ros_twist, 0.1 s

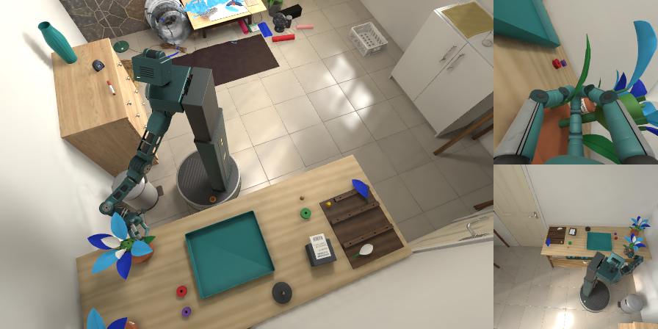R 86 636 142, -70 71 -11, 55 63 55, 1, tips 0 -10 152, 7 4 152, -7 4 152. Base. Camera -459 729 1478, 7 -40 -92, -99 -16 -1

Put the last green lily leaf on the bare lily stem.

twist: {linear: {x: -0.009, y: 0.003, z: -0.026}, angular: {x: 0.00, y: 0.00, z: 0.00}}
gripper: {position: 0.000}
thumb: {thumb_x: 0.000, thumb_y: 0.000, thumb_z: 0.000}
index: {index_x: 0.000, index_y: 0.000, index_z: 0.000}
middle: {middle_x: 0.000, middle_y: 0.000, middle_z: 0.000}
cmd_vel: {linear: {x: 0.000, y: 0.000}, angular: {z: 0.00}}
